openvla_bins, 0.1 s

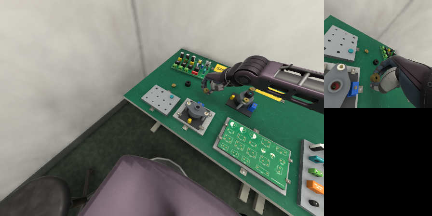R 205 -82 498, 1 53 85, -34 -80 50, 17, tips 13 23 104, 20 54 105, 5 53 106, -8 34 48, -18 34 44. Base. Camera 1252, 0 -54 -84

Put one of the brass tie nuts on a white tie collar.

127 143 118 128 123 120 7 128 128 128 128 128 128 128 128 128 127 129 127 128 129 127 128 128 128
